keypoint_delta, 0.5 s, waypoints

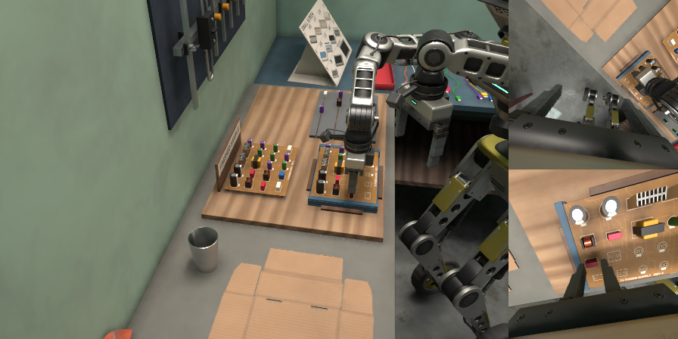R 236 828 1016, 0 100 0, 22 0 98, 28. L 316 579 834, 0 100 0, -32 0 95, 110. Base. Camera 905, -2 60 80, 100 3 0

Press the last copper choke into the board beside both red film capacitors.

R507475605500500492504500508 L500500500 B500500500
